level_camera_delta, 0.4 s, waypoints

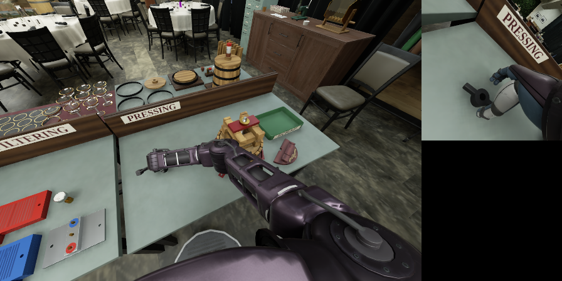R -247 631 347, 0 100 -1, -39 1 92, 64, tips 13 1 104, 20 78 105, 5 78 106, -8 34 55, -18 33 50. Base. Head -14 52. Camera 1447, 0 78 62, 100 0 0

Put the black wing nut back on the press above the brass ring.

R499508500501500500499t500500500m500501500l500500500
